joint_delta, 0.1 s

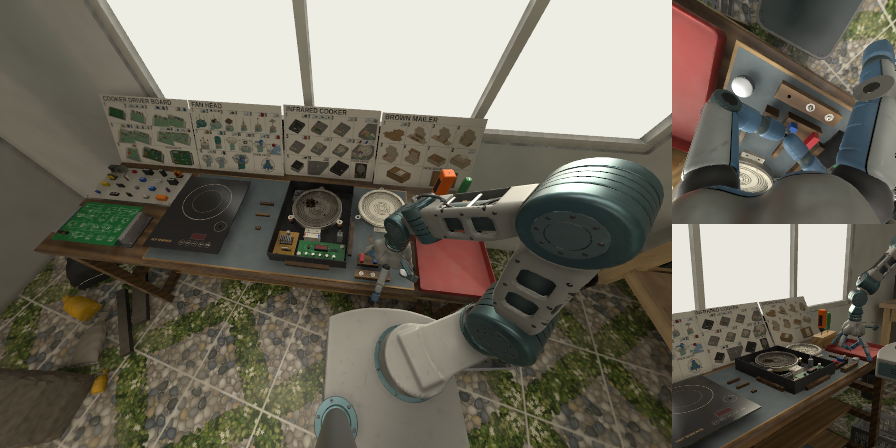R joints 68 -112 10 138 4 31 -28, 334 21 81, 7 -2 -100, 34 94 0, 4, tips 0 -11 127, 117 0 143, 0 12 127, -117 0 143. Torso joints 580. Base. Head 3 55. Camera 12 167 761, 57 3 -82, 5 -100 0

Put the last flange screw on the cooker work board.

R532462551511495439510498t500501499m500499499r500500500 E500500
